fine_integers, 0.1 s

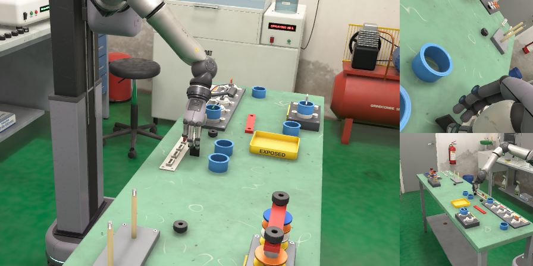R 420 -495 38, 0 0 -100, -8 -100 0, 11, tips 13 28 104, 20 51 105, 5 52 105, -8 34 56. Base. Camera 579 -1645 576, -12 91 -40, 99 16 6
41995,-49482,3802,-31387,1289,56,1103,1262,2777,10430,2025,5127,10531,489,5153,10487,-833,3375,5558,0,0,0

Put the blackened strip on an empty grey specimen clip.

41979,-49505,2840,-31384,1283,26,416,1263,3177,10428,2023,4628,10528,489,4765,10482,-838,3372,5515,-1,-2,0
